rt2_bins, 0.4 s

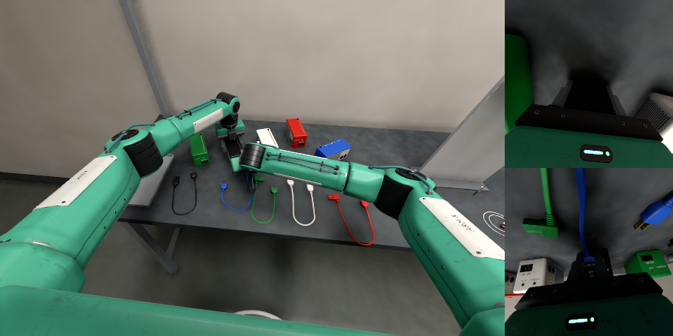R 674 106 28, 57 27 -78, -43 91 0, 21. L 788 170 13, -1 0 -100, 42 -91 0, 60. Camera 136 9 611, 67 7 -74, 11 -99 0

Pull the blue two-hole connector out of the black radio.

0 113 120 128 128 128 128 255 128 128 128 128 128 128 140
